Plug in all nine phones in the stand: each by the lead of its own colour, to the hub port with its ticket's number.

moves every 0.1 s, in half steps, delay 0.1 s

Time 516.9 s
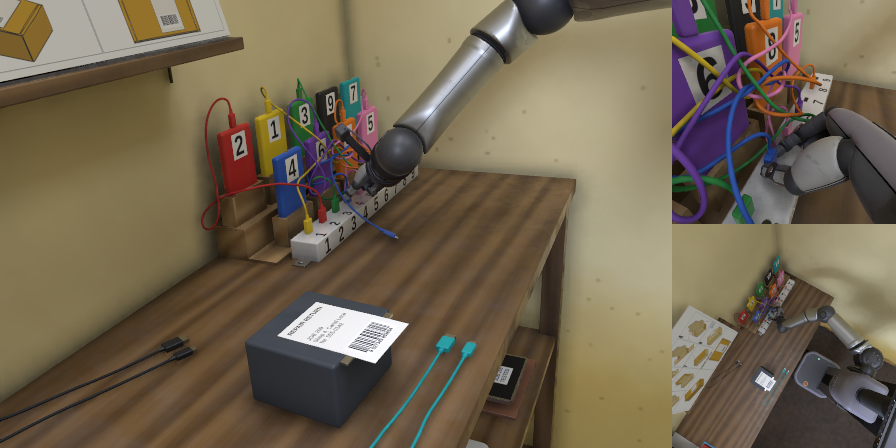C522 R499593510435568533546502589003t513528604i514550605m506538553r491536547e572517485

R500512500492500498500
R500512500498500498500
hold
R498512498502500498500
hold
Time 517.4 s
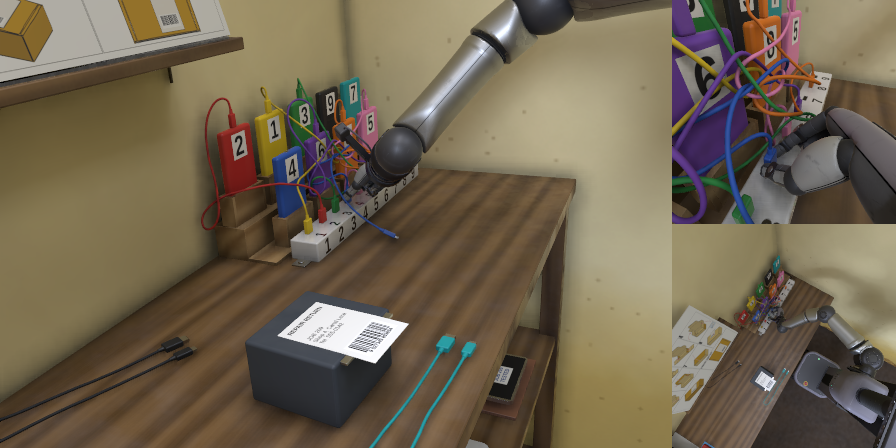C522 R499593510435569532547503588003t513528604i514549605m506538553r491536547e573517485

hold
hold
R500504498t502517494i503483493
R500498498t500501500i500499500
R500496498t500498500i499501500
R500496498t499497500i497502500
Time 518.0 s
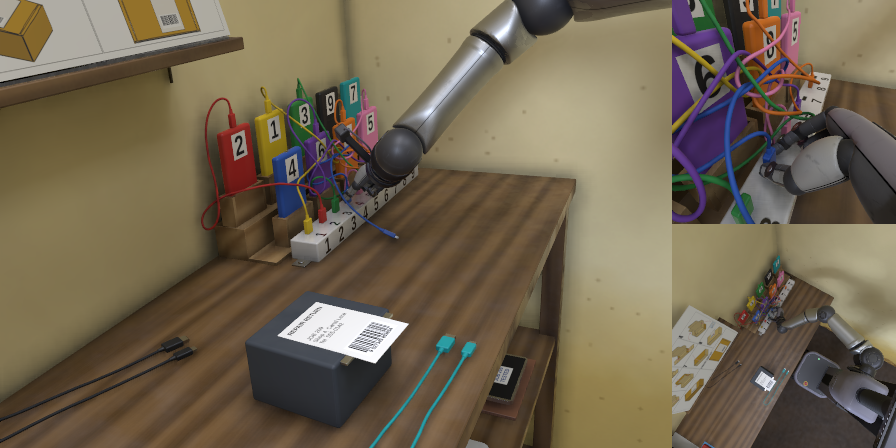C522 R499593510435569533547502588004t514527605i516550606m506538553r491536547e572517485

R510494493t500497499i499503499
R523490487t499495500i499505500m500499502r500499502
R541482484t499497500i499505500m500499506r500499504
R555472483i499503500m500499507r500498505
R569452482m499499506r500499505
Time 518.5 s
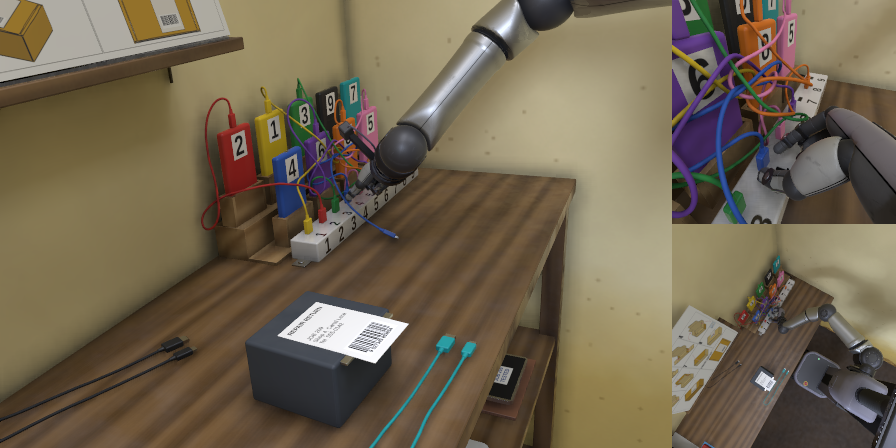C522 R502592509436569532547502588012t513522604i513556606m506537555r491535549e574515487

R573432478m499500502r500499504
R569414476m500500502r500500503
R560404473e564444534
R547406477m500500502
R537416480
